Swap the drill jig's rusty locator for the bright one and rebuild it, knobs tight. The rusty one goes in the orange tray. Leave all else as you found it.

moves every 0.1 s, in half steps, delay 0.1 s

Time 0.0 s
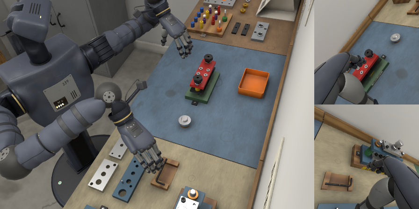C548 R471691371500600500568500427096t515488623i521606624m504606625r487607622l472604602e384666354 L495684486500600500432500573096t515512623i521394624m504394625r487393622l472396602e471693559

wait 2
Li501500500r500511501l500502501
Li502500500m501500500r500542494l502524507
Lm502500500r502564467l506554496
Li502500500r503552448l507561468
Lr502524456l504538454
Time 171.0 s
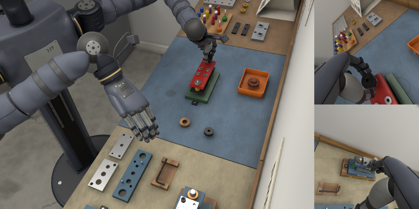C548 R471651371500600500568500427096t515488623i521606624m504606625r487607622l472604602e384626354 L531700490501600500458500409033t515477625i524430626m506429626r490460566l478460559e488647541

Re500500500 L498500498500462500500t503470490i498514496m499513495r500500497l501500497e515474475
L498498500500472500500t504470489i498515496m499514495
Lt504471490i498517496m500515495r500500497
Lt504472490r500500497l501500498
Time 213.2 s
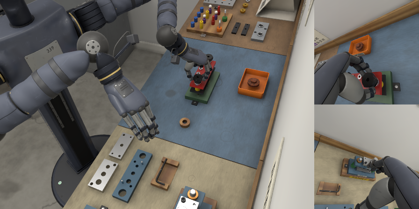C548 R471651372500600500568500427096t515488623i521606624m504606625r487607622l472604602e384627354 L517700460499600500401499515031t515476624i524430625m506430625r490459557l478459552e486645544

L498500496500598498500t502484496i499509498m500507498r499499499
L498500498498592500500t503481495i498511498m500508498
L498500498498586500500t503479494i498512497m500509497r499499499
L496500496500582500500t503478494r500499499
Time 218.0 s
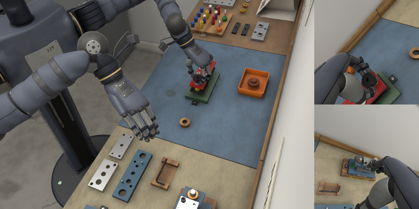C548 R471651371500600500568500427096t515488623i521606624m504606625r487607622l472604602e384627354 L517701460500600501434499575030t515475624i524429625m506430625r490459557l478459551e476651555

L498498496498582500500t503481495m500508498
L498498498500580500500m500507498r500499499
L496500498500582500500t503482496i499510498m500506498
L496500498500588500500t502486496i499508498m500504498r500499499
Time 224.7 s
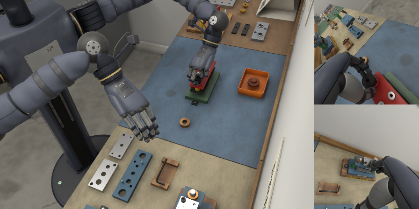C548 R471651371500600500568500427096t515488623i521606624m504606625r487607622l472604602e384627354 L517701459500600500571500570031t516477625i524431625m506431625r490457556l478459551e491641536

L498498502500472500500t499501500i500498500m500497500
L498500502500420500500t499502500i500497500m500496500
L498500502500398500500t500502500i500496500m500496500
L498498500500398498500t501502500
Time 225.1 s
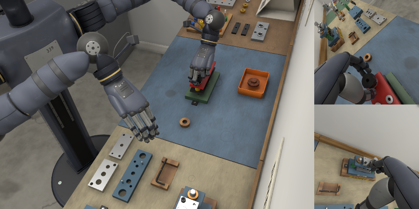C548 R470651371500600500568500427096t515488623i521606624m504606625r487607622l472604602e384626354 L517701460499600501533499595037t515479625i524427625m506427625r490457556l478459551e484645546

L498498498498406498500t500502500r500502502l500501502
L498498498498414500500r500501504l500501503
L500500500498418500500r500502507l501502506e473516525
L500500500500420500500l500500504
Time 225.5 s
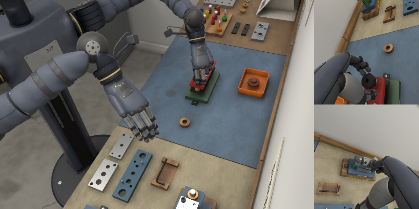C548 R470651371500600500568500427096t515488623i521606624m504606625r487607622l472604602e384626354 L517701460500600500474500596040t515481625i524426625m506426625r490458559l478460553e478649553

L500500500500420500500r500500504l500500502
L500500500500418500500r500500502l500500502
L500498498500414500500r500500502
L500500498500412500500
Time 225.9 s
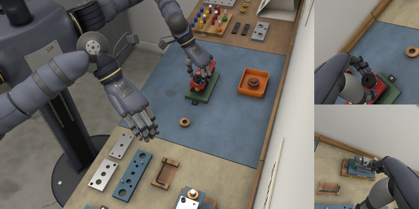C548 R470651371500600500568500427096t515488623i521606624m504606625r487607622l472604602e384626354 L517701460499600500418499557040t515481625i524426625m506426625r490459564l478460557e478649553

L502500498500404500500r500500502l500500502
Re500500500 L502500500500396500500r500501501e562460415
L502500498502392500500r500501501l501500501
L502498500502390500500
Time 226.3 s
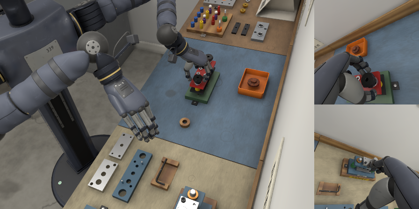C548 R470651371500600500568500427096t515488623i521606624m504606625r487607622l472604602e384626354 L517701460500600499400500494040t515481625i524426625m506426625r490459566l478460559e487644542

L498500500502390500500e545466394
L500500500502390500500t500497500i500502500m500502500
L500500500502390502500t500494500i500505500m500504500
L498500500502394502500m500504500e516482429
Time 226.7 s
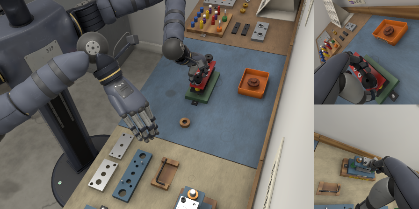C548 R470651371500600500568500427096t515488623i521606624m504606625r487607622l472604602e384626354 L517701460500600499446500416036t515479625i524428625m506428625r490460566l479460559e498637516

L500498500502428502500t500496500i500505500m500504500
L500496500500472500500t501488497i499505499m500505498r500500499
L498500502500494500500t503474492i498511497m500512496r500500497l500500498
Lt504467487i498515495m499516493
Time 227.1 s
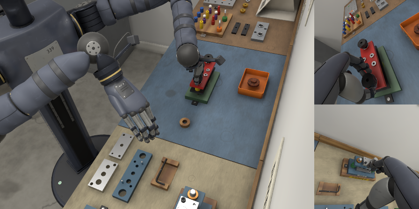C548 R471651371500600500568500427096t515488623i521606624m504606625r487607622l472604602e384627354 L517701459500600500476500403030t515475624i524430625m506430625r490460565l479460559e499635510

L498498500500504500500t503472490i498513496m499513495r500500497l501500497
L500498502500538500500i498514497m500514496r500500497e495490518
L500498502500582500500t502475492i498514497m500513496r500500497l501500498
L500498502500604500500t502476493i498512497m501512496r500500497l500500498
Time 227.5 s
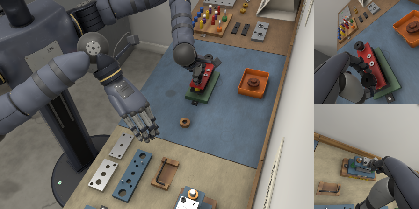C548 R471651371500600500568500427096t515488623i521606624m504606625r487607622l472604602e384627354 L517701459500600500456500410029t515474624i524431625m506430625r490460562l479460556e499634512

L500498502500608500500t501479494i498510497m500510496r500500497l500500498
L500500502500608500500t501483496i498508498m500508498l500500498
L500500500500608500500t500486496i499506498m500506498r500499497l500499498
L500498500500606500500t500486497i499506499l500499498
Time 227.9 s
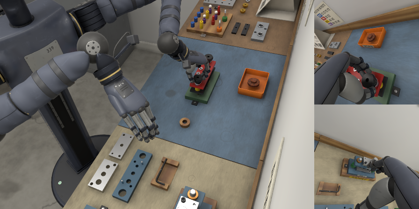C548 R471651371500600500568500427096t515488623i521606624m504606625r487607622l472604602e384627354 L517701460500600500404500471030t516476624i524431625m506430625r490460559l479460553e494638529

L500498500498604500500
L500500500498600500500t501482495i499508498m500508497r499499499l500499499
L500500500498592500500
L500498500500588500500r499498499l500499499
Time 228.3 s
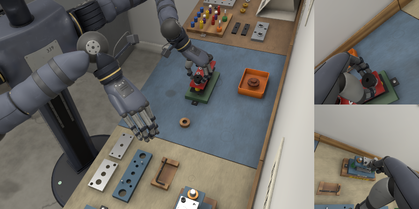C548 R470651371500600500568500427096t515488623i521606624m504606625r487607622l472604602e384627354 L517701460499600500411499546030t516475624i524430625m505430625r490459557l478459551e482647549

L500498500500584500500i499509498
L500500498498582500500t500480495i499510498m501509497
L500498498498582498500
L498498498500582498500r500499500
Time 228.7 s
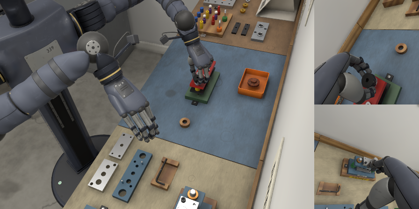C548 R471651371500600500568500427096t515488623i521606624m504606625r487607622l472604602e384627354 L517701460499600500456500590030t515475624i524431625m506430625r490458556l478458551e476650555

L498500498500582500500t501481495i498509498
L498500498500588500500t501483495i498507498m500508497
L498500498500594500500t501484496m500507498
Re500500500 L498500498500602500500t501485496e551464432
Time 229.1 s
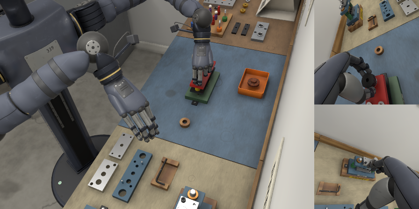C548 R470651371500600500568500427096t515488623i521606624m504606625r487607622l472604602e384627354 L517701460500600500519500598030t515476624i524431625m506430625r490457556l478458551e481648550

L498498498500608500500t501484496
L498498498500584500500t500492498i500503499m500503499
L498498498502544502500t499500500i500501500m500500499
L496498500502490500500t498501500i500498500m500498500
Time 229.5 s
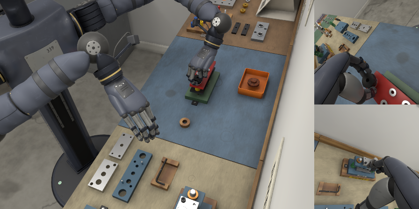C548 R471651371500600500568500427096t515488623i521606624m504606625r487607622l472604602e384627354 L517701460500600500576500565032t517477624i524430625m506430625r490457556l478458551e492640534

L498500502502434500500t498502500i500497500m500496500
L498500502500404500500t499502500i500496500m500496500
L496500502500398500500m500498500
L498500502500402500500i500499500
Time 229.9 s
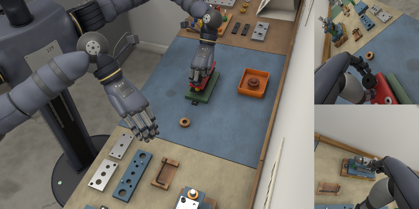C548 R470651371500600500568500427096t515488623i521606624m504606625r487607622l472604602e384627354 L517701460500600500534500594038t515480625i524427625m506427625r490457556l478458551e486644544

L498500500500410500500t500501499r500501502l500501501
L498500498500414500500m500499500r500502506l501502505
L498500498500418500500t500501500m500499501r500501504l500502504e477518519
L500500500500420500500i500499500r500503504l501502504
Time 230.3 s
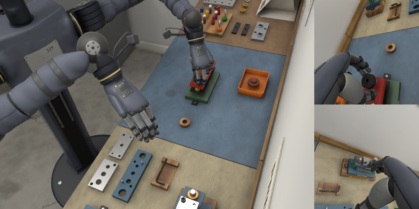C548 R470651371500600500568500427096t515488623i521606624m504606625r487607622l472604602e384627354 L517701460500600501467499594039t515481624i524426625m506426625r490458560l478460554e477649554

L502498500500418500500r500502504l500501504
L500500500500414500500
L500498498500412498500
L500500498500408498500r500500502l501500502
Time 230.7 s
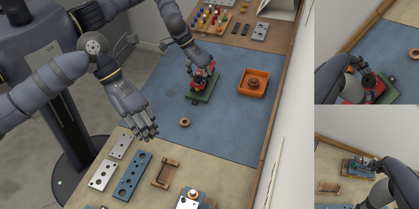C548 R470651371500600500568500427096t515488623i521606624m504606625r487607622l472604602e384627354 L517701460499600500417499556041t515481624i524426625m506426626r490461564l478461558e478650553

L502500500500402500500r500499502
L502500500500396500500e561452409
L502500500502392500500
L502498500502390500500
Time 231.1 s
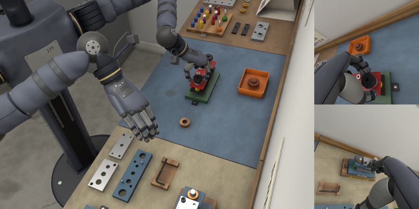C548 R470651371500600500568500427096t515488623i521606624m504606625r487607622l472604602e384627354 L517701460500600499403500475041t515481624i524426625m506426626r490460566l479461560e492639534

L498502500502390502500
L498500500502390502500t500495500i500504500m500506500
L500500500502390502500
L500500500502412502500t500495500i500504500e513492447
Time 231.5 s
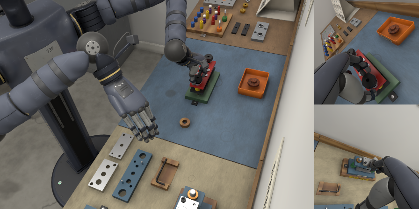C548 R470651371500600500568500427096t515488623i521606624m504606625r487607622l472604602e384627354 L517701460500600500454500411034t515478625i524428625m506429626r490460566l479461560e499637514

L498500500502452502500t500500499i500501500m500501499
L498498500500506500500t502485497i499506499m500509497r500500498l500500499e498482498
L498500500500564500500t503473492i498512497m499515494r500500497l500500497e493486530
L498498500500598500500i498512497l501500497
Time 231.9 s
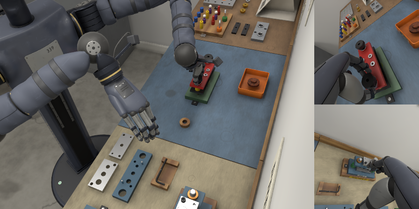C548 R471651371500600500568500427096t515488623i521606624m504606625r487607622l472604602e384626354 L517701460500600500453500412030t516476624i524430625m506430625r490460565l479461559e499634514

L500498500500608500500i499512497m500515495r500500497
L500500500500608500500t501476493r500500497l501499497
L500498500498608500500t501475492
L500498500500608500500t500477493i498510497m500513495r500500497l500500498
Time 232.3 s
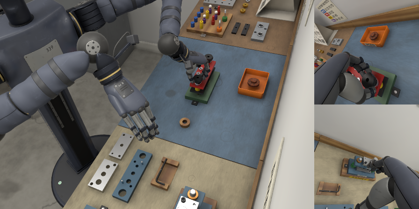C548 R470651371500600500568500427096t515488623i521606624m504606625r487607622l472604602e384626354 L517701460500600500406500465029t516475624i524431625m506431625r490460562l479461556e495637527

L500500500500606500500t500480494i498509498m500511496r500499497l500500498
L498500498500602500500t500483496i499507499m500510497l500500498
L498498498500594500500r500499497l500499498
L498498498498586500500t499484496m500510497l500499498e458530544
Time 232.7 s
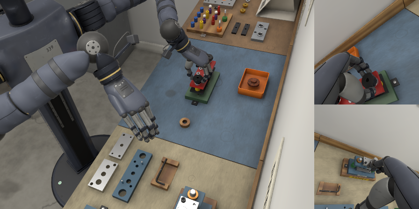C548 R471651371500600500568500427096t515488623i521606624m504606625r487607622l472604602e384626354 L517701460499600501413499549030t516476624i524430625m506430626r490459558l479460553e480648551

L500498498498554498500t499486496i499507498m500509497r500499498
L498498498498520498500t498487497i499505499m500508498l500499499
Lt498488497r499499499
Lt498486497r499498499
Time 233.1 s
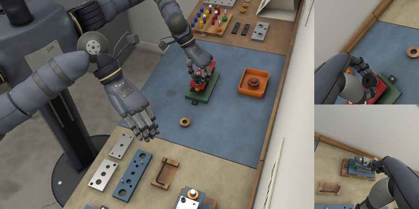C548 R471651371500600500568500427096t515488623i521606624m504606625r487607622l472604602e384627354 L517701460500600500427501569031t516477624i524431625m506431626r490458556l478459551e477650554

L498498500500504500500t497486497l500499500
L498500500502532500500t497487497
L498500498502564502500
L498500498500568500500t497489497m501507497
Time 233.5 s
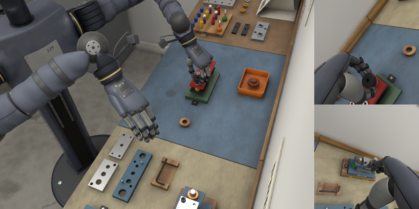C548 R470651371500600500568500427096t515488623i521606624m504606625r487607622l472604602e384627354 L517701460500600500446499584031t516476624i524431625m506431626r490457556l478458551e476650555

L498498498498540498500t496489497i500504499
L500498500
Lt495486497i500505499
L498498500500502500500t496482495i499506498m500509497
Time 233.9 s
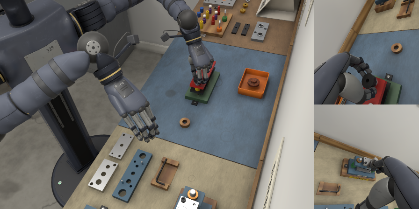C548 R470651371500600500568500427096t515488623i521606624m504606625r487607622l472604602e384627354 L517701460500600499461501592031t517477624i524431625m506431626r490457556l478458551e476650555

Lt496481495i499507498
hold
Lm500510496
Lt495481495
L498498498
hold
